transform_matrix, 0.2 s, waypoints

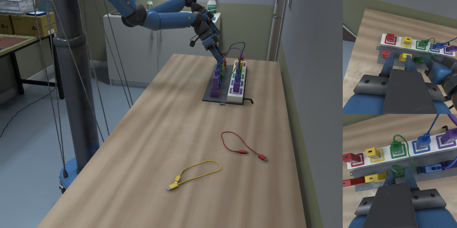R 600 158 976, 58 0 -81, -2 -100 -1, 30. L 561 299 1064, 68 -2 -73, -1 -100 1, 34. Base. Camera 725 -1372 1478, -21 85 -48, 97 24 0
right matrix: 0.814 -0.020 0.580 0.600 -0.022 -1.000 -0.005 0.158 0.580 -0.009 -0.814 0.976; gripper: 0.030
left matrix: 0.729 -0.014 0.684 0.561 -0.003 -1.000 -0.017 0.299 0.684 0.010 -0.729 1.064; gripper: 0.034
base: 0.000 0.000 0.000

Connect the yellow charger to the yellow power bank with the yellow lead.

right matrix: 0.815 -0.020 0.580 0.601 -0.021 -1.000 -0.005 0.158 0.580 -0.008 -0.815 0.976
left matrix: 0.730 -0.014 0.683 0.562 -0.003 -1.000 -0.017 0.299 0.683 0.010 -0.730 1.063
